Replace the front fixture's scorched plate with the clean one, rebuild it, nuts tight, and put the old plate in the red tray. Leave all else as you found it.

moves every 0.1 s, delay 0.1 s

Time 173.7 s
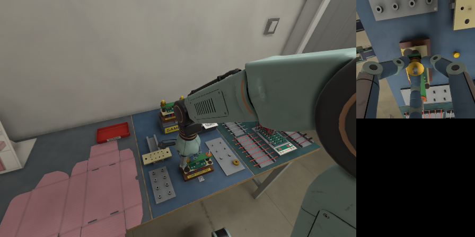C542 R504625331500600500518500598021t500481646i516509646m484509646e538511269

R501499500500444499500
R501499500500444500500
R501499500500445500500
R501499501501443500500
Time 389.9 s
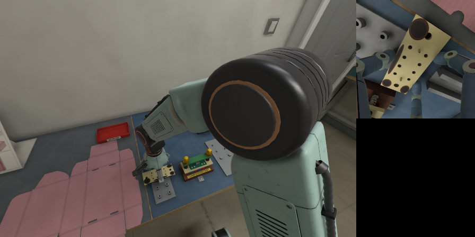C542 R475645329500600500464500593064t500457645i532521644m468521644e520521285

R500499500
R500495500
R500490500
R500481500i495495499m505496499
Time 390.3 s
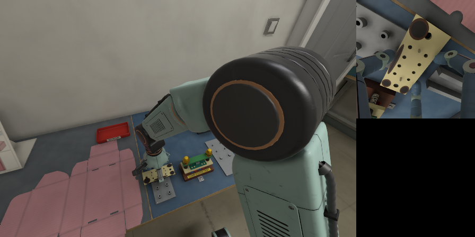C542 R475643329500600500464500593064t500457645i532520644m467520644e520521285

R501472500
R501460499
R500452499
R500447500
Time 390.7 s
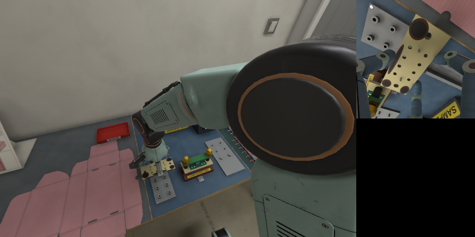C542 R475629329500600500464500593063t500457645i532520644m469521644e525517280

R499446501
R496449501m503495500
R492452502
R484461506
